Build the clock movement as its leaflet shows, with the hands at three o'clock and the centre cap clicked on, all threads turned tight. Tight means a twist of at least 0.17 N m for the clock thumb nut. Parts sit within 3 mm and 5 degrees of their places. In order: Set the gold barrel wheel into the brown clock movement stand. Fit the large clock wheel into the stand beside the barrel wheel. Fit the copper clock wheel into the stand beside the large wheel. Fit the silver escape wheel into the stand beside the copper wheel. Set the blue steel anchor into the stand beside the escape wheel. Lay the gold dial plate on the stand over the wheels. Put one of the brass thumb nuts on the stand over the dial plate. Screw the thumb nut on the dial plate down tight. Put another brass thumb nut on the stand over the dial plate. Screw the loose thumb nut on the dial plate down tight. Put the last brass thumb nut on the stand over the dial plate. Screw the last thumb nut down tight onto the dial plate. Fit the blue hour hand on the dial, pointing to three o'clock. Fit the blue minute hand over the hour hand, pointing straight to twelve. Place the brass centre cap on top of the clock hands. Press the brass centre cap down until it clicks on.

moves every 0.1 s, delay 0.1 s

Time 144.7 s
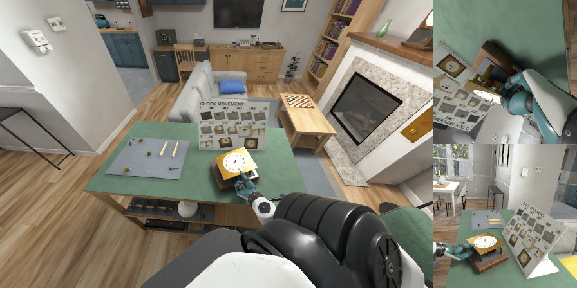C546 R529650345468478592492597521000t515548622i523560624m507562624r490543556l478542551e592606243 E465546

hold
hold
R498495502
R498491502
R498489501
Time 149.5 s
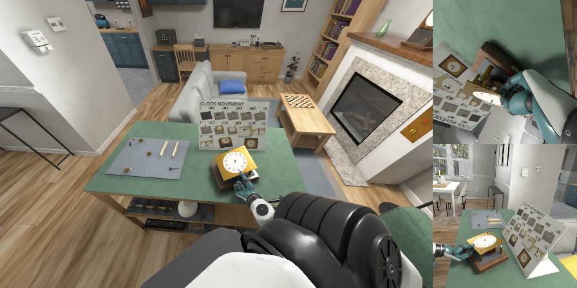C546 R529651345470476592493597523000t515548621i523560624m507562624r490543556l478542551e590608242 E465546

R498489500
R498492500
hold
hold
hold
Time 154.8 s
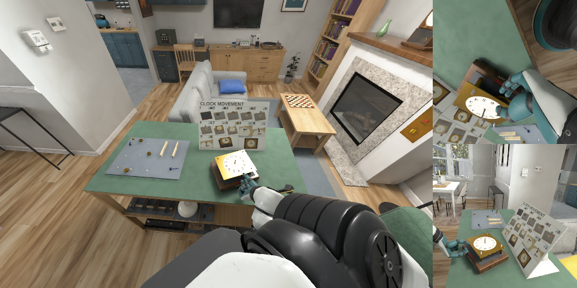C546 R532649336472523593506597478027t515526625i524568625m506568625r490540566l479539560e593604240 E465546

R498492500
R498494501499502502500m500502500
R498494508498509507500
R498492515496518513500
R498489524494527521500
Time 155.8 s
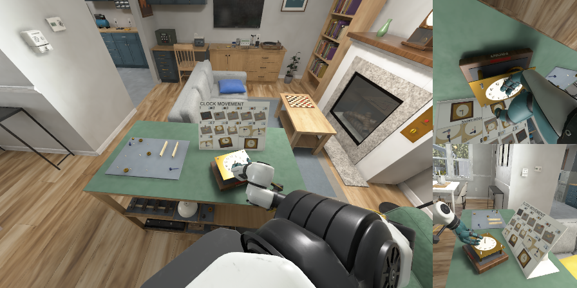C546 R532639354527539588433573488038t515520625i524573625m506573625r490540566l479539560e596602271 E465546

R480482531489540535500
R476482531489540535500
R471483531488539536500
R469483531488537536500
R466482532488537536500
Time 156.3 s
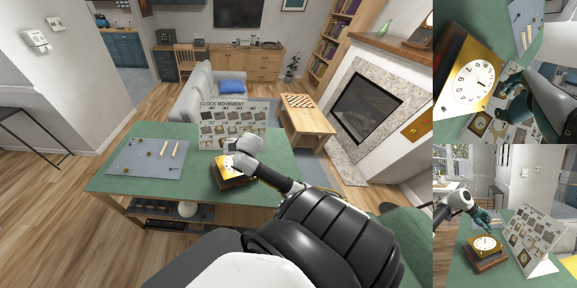C546 R521632369540577550410522537038t515520625i524573625m506573625r490540566l479539560e579613288 E465546

R464483532487537536500
R461483532486536536500
R461483532486535536500
R459484533484535537500
R459486533484534537500
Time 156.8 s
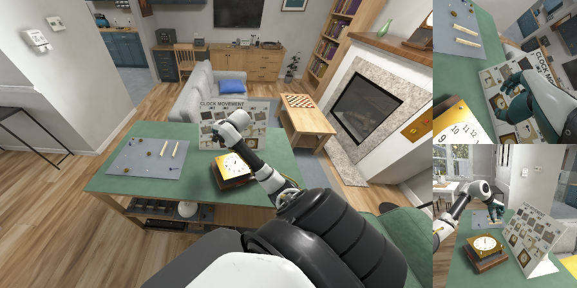C546 R501625385500599512448490585038t515520625i524573625m506573625r490540566l479539560e553619302 E465546

R460489533483533536500
R464495530484530533500
R472508523487523526500
R482522514491515517500
R491532506496508509500
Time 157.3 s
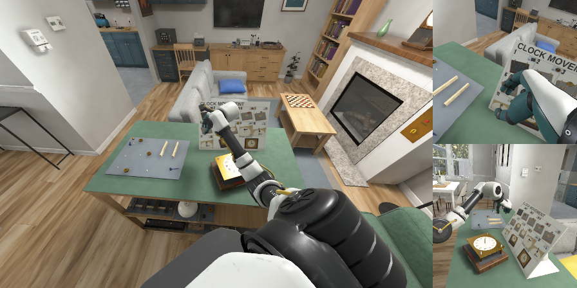C546 R483626398453588498494499600038t515520625i524573625m506573625r490540566l479539560e538618307 E465546

R498536501
R500530498
R501519499
R500508499
hold
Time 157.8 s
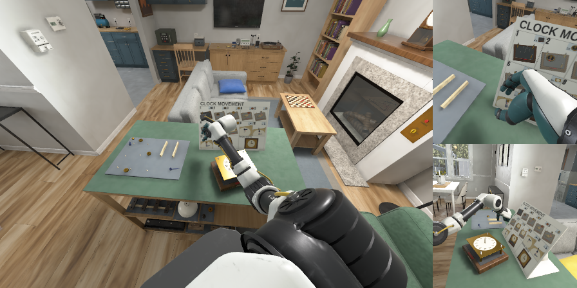C546 R483639399450587499497500600038t515520625i524573625m506573625r490540566l479539560e537621303 E465546

hold
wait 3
R501498498
R501497497
hold
hold
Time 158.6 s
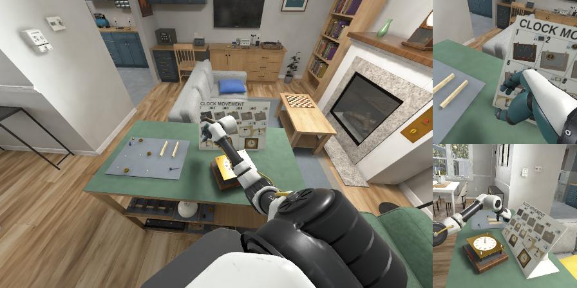C546 R483639399450587499497500600038t515520625i524573625m506573625r490540566l479539560e538621303 E465546

hold
B501501501
B508508507
B518519516
B527530525
B534538532
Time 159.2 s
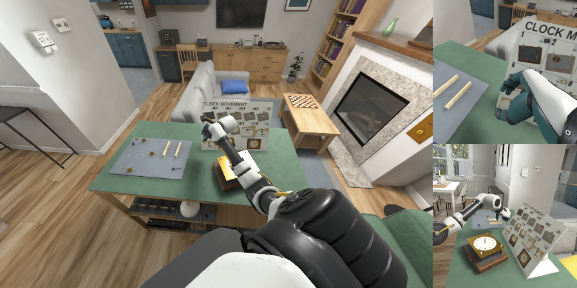C546 R481639399450586499497499600038t515520625i524573625m506573625r490540566l479539560e530622304 E465546

B537541534
B537540534
B532535529
B524527523
B513515513
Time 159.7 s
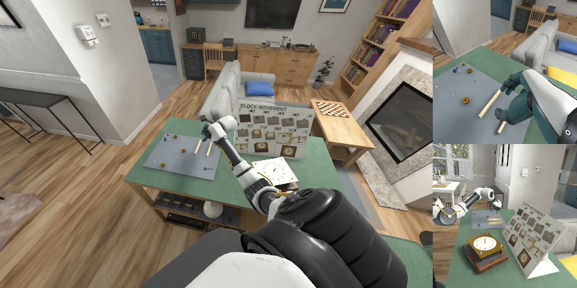C546 R484640398451587499497500600038t515520625i524573625m506573625r490540566l479539560e539621302 E465546

hold
hold
hold
hold
hold
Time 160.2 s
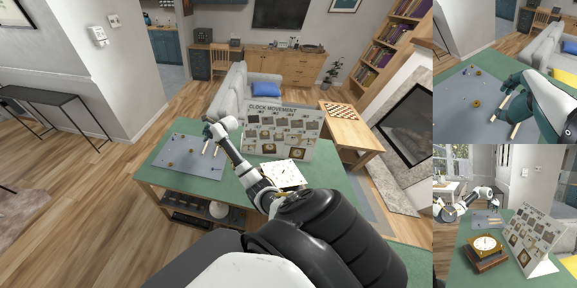C546 R483639399450587499497500600038t515520625i524573625m506573625r490540566l479539560e538621303 E465546

hold
hold
R501498499
hold
hold
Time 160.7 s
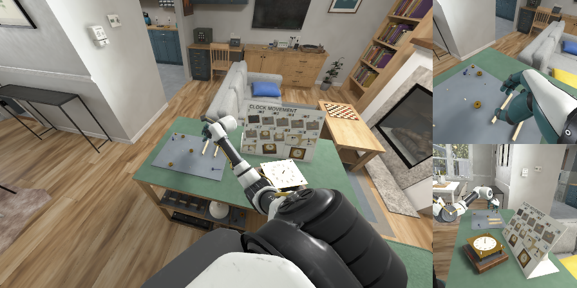C546 R483639399450587499497500600038t515520625i524573625m506573625r490540566l479539560e538621303 E465546

R496501499501499498500
R490504499501497495500
R482510499502495490500
R476515499503493486500
R471519499503492483500
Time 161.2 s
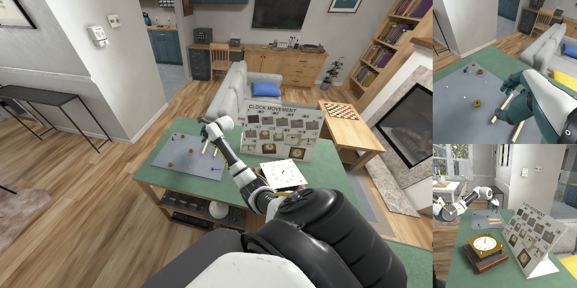C546 R479643399459591498492498600038t515520625i524573625m506573625r490540566l479539560e527622303 E465546

R470521499503491481500
R469521498503491481500
R470521498504491482500
R474521498504492484500
R479523498503493487500
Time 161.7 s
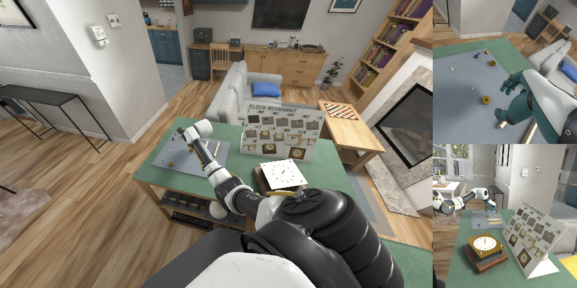C546 R465655399489599499476499597038t515520625i524573625m506573625r490540566l479539560e506617303 E465546

R487525498502496492500
R494526498501498496500
R498520498
R500512499
R500505499
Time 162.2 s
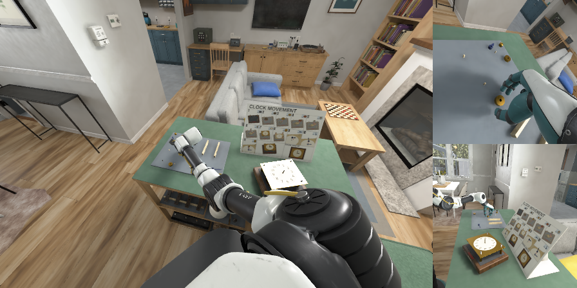C546 R461667399500600500471500596038t515520625i524573625m506573625r490540566l479539560e502615303 E465546

hold
hold
hold
Rt500507500i500495500m500495500
hold
Ri500495500
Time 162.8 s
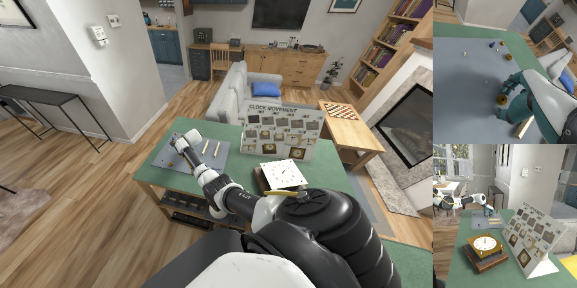C546 R461668399500600500471500596030t515525625i524570625m506570625r490540566l479539560e502615303 E465546

Rt500506500i500495500m500495500
Rt500505500i500495500m500495500
Rt500505500i500495500m500495500
Rt500501500i500497500m500495500
Rt500502499i500499500m500499500
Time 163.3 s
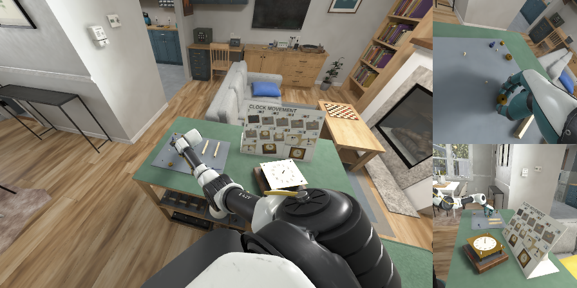C546 R461668399500600500471500596020t515530625i524565626m506564626r490540566l479539560e502615303 E465546

Rt500508498i499497499m500498499l500500499
Rt501514496i499494498m500496498r500500497l500500497
Rt501517495i499492497m500494497l501500497
Rt501515495r500500497
R500495499r500500497l501501498
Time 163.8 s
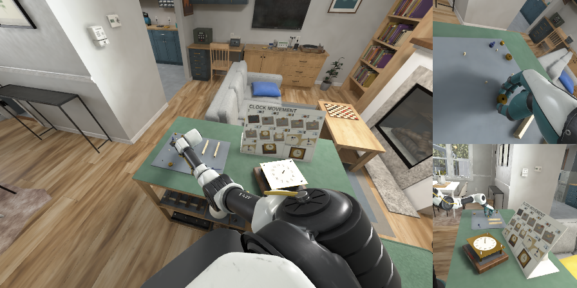C546 R461668399500600500471500596017t515532624i524564625m506563625r490540563l479539557e502615303 E465546

R500489499m499493498l501501498
R502479498500498500500i498492498r500500497l500500498
R506470497500493500500r500501497l500500498
R515467497500483500500
R524470496500471500500r500501497l500501498
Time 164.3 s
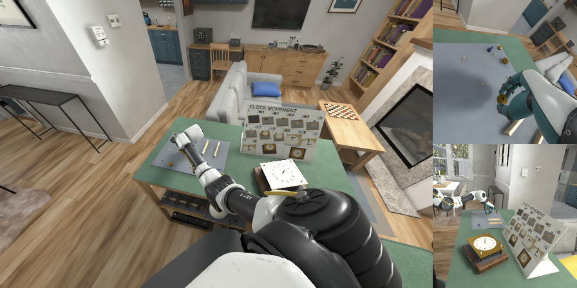C546 R464658399500600500461500592017t515532624i524564625m505563625r490541559l479540554e506616304 E465546

R533474494500460500500
R537475493500454500500
R540474493500451500500r500501498l500501499
R540474492499450500500
R540474492499450500500
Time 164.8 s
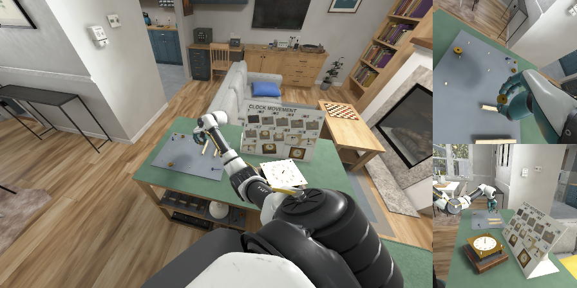C546 R482646395501600501407501538017t515532624i524564625m505563625r490542556l478541552e529613314 E465546

R540474492499451500500
R539474493499452501500
R537475493499454501500
R531479494499462501500
R522485495499473500500
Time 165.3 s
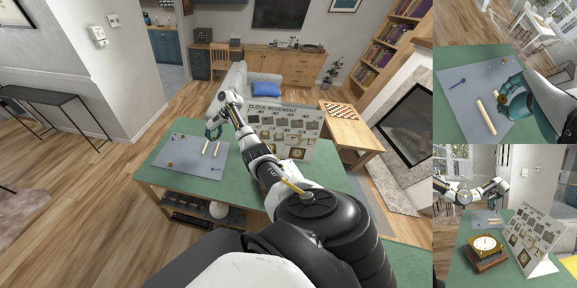C546 R499636392500600501406500465017t515532624i524564625m505563625r490542556l478541551e535599325 E465546

R512491496499485500500
R505495497499493500500
hold
R500498497500500499500
hold
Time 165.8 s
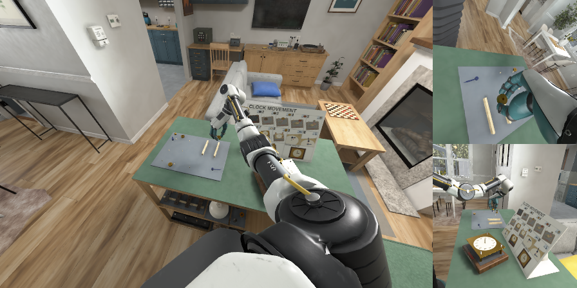C546 R504633392499600500415499448017t515532624i524564625m505563625r490542556l478541551e533593330 E465546

hold
B500500499
B496500493
B490499480
R501497497 B483498465
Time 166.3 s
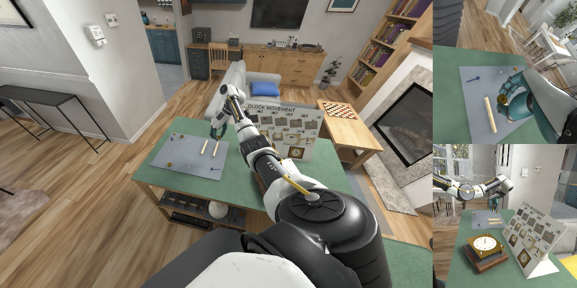C546 R504634391500600500415500448017t515532624i524564625m505563625r490542556l478541551e534593328 E465546

B476498451
Rt501513497m501493497r500501500 B470498440
B466498433
B465498429
B464498426
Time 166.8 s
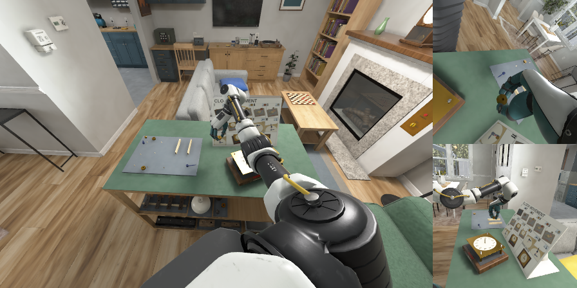C546 R504633391500600500415500448017t515531625i524564625m507563625r490543556l478541551e533593329 E465546

B465498428
B467498433
B471498441
B476498452
B482498464
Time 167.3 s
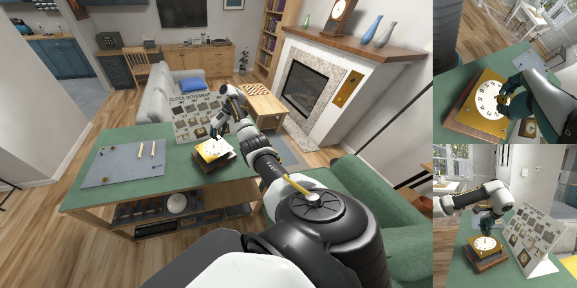C546 R503633392500600500415500448017t515531625i524563625m507563625r490543556l478541551e531593330 E465546

B490499479
hold
hold
hold
hold
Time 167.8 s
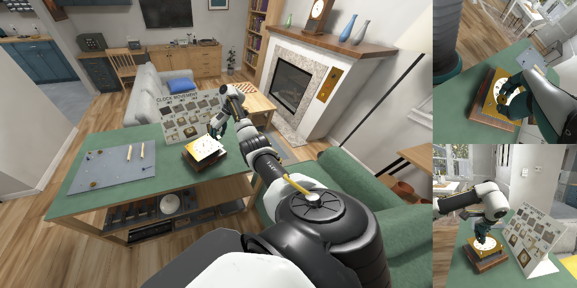C546 R504634392500600500415500448017t515531625i524563625m507563625r490543556l478541551e533593329 E465546

hold
hold
Rt501515495l500500499
hold
hold
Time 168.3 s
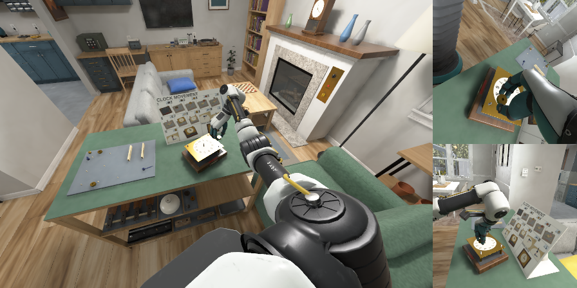C546 R504633392500600500415500448017t515531625i524564625m507563625r490543556l478541551e532593330 E465546

R499500498
R500502498500499500500
R500507497499497501500
R499511498499496501500
R499517498499497501500
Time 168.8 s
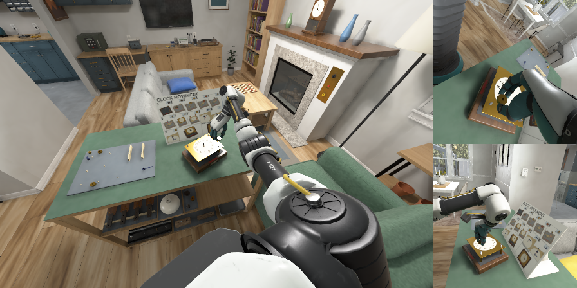C546 R504636392499600499416499446017t515531624i524564625m507563625r490543556l478541550e532592330 E465546

R500521498
R500518497500499500500
R500512497
R500505498
R500500498500500500500
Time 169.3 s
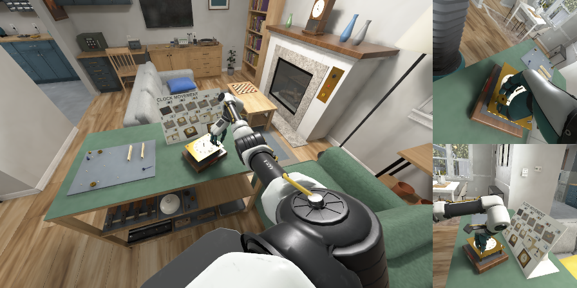C546 R504645391499600498417498444017t515531624i524564625m507563625r490543556l478541550e528591331 E465546

hold
hold
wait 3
Rt502514496m499493497
hold
hold
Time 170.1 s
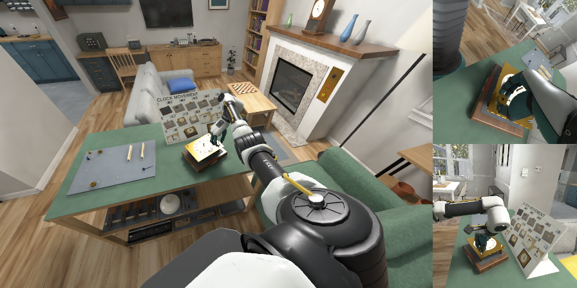C546 R503645392499600498417498444017t516531624i524564625m506563625r490543556l478541550e528590331 E465546

R500498497
R501498497499500501500
R501499497
R501499497
R500501497
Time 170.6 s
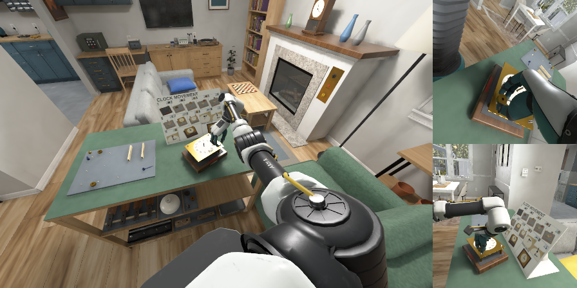C546 R504646391498600497417496444017t516531625i524564625m506562625r490543556l478541550e528589331 E465546

R500502497
R499502497
R499503497
R500503498
R500502498
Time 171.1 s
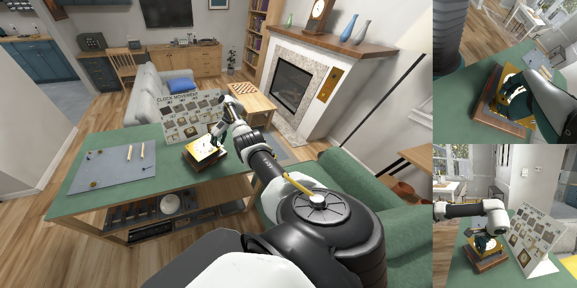C546 R504648391498600497417496444017t516531625i524564625m506562625r490543556l478541550e526588332 E465546

R500501497
hold
hold
R500499497501508500500
R500499497501516499500t500514496i499493498
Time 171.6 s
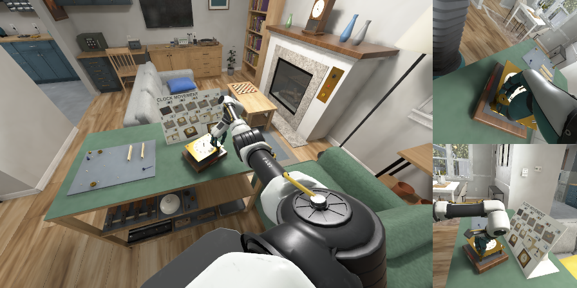C546 R504649391498600497415497447017t516531624i524564625m506562625r490543556l478541550e528591331 E465546

R500499496501519499500
R500499497501519499500
R500499497501520499500
R499499497501520499500
R500499497501526499500
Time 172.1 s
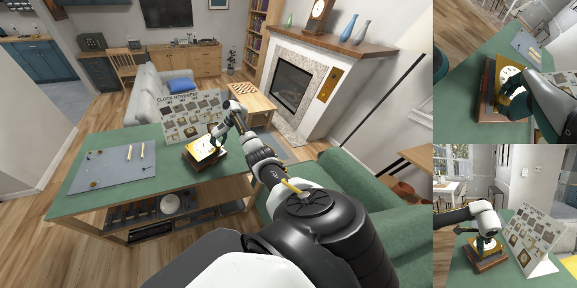C546 R504649391500600500402500478017t514531624i524563625m506563625r490543556l478541550e540603322 E465546

R500499497500538500500
R500499497500548500500
R500499497500551500500
R499499497501551500500
R499500497501552500500t504514496
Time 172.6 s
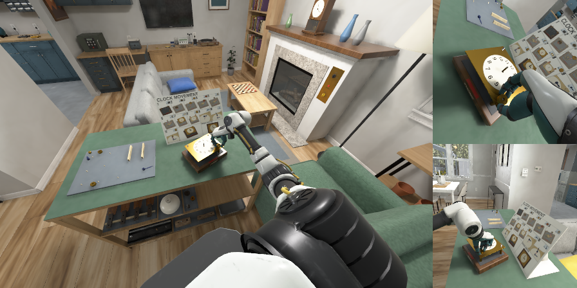C546 R504649391501600499410501544017t514531624i524563625m506563625r490543556l478541550e553612311 E465546

R499499497501554501500
R499499498500555500500
R498499498500557500500
R498499498500559499500
R498500498500561499500
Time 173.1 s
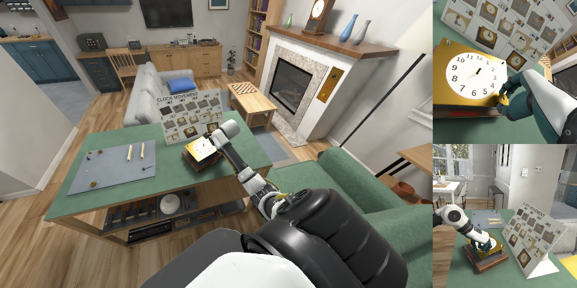C546 R503649391499600500495500600017t515531624i524564625m506563625r490543556l478541550e537625297 E465546

R498500498500562499500
R498499499500563499500
R498499499500564499500
R498499499500564499500
R498499499500561499500
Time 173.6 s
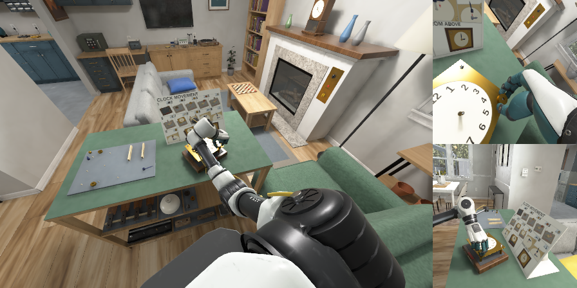C546 R504649391499600500587501550017t515531624i524564625m506563625r490543556l478541550e511617305 E465546

R499499499500553499500
R499499499499545499500
R499499499499540500500
R499498499500530500500
R499498499500515500500
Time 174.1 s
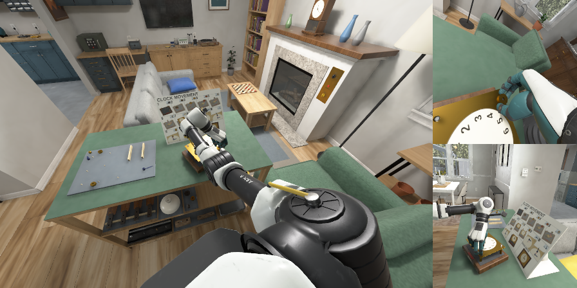C546 R503649391500600500597500476017t515532624i524564625m506563625r490543556l478541550e501597320 E465546

hold
hold
R500499498t501513496
R501498498t501506499i499496499m500497499
R502497498500496500500t500499500i500501500m500501500
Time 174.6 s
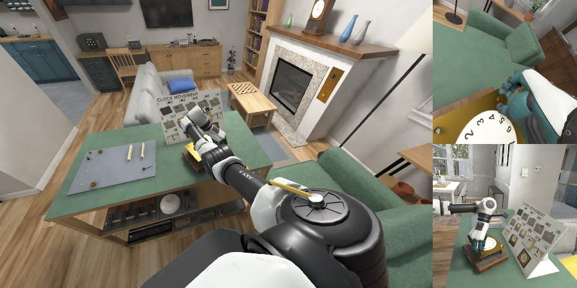C546 R503649391500600500596500473017t515531625i524564625m506563625r490543556l478541550e501596321 E465546

R502498499500482500500t500498500i500503500m500503500
R501498499500467500500t500496500i500505500m500505500
R501498498500457500500m500505500
R500498498500448500500t500497500m500502500
R500498498501441500500
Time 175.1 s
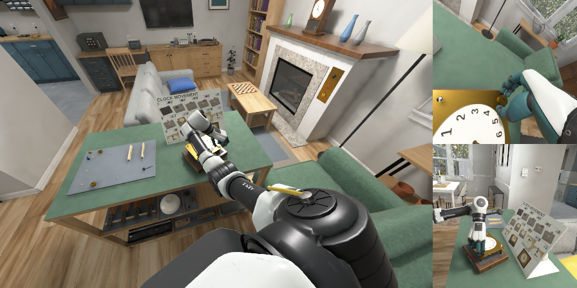C546 R504649391499600499595501531027t515526625i524569625m506569625r490543556l478541550e508613309 E465546

R500498498501437500500t500498500r500499502l501499502
R500498499501438500500r500497504l501498505
R500498499500438500500m500501501r500498506l500499504
R499498499500437500500r500499504l500499506
R499498499501439500500
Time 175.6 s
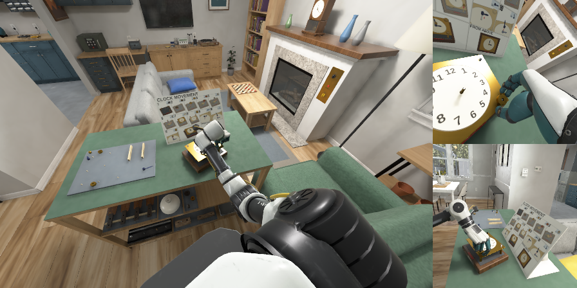C546 R504649391501600499516501599029t515525625i524569625m506569626r490541561l478540555e530625297 E465546

R498498499501441501500r500500502l501499504
R498498499500443501500r500500502l501500502
R499498499499445501500
R499498499499446501500r500500502
R499498499499448501500r500500502
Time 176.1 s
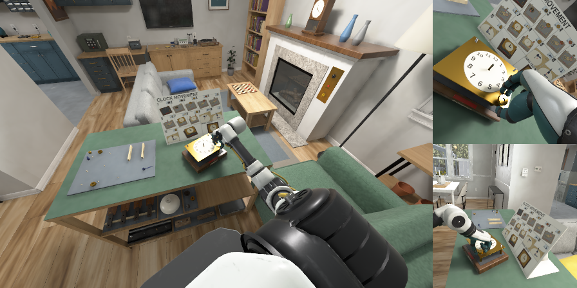C546 R503649391502600500426501567030t515525625i524569625m506569626r490541564l479539559e552617305 E465546

R499497499499449501500
R500497499499449501500
R500497500499449501500
R500497499499453501500
R499497498499460501500
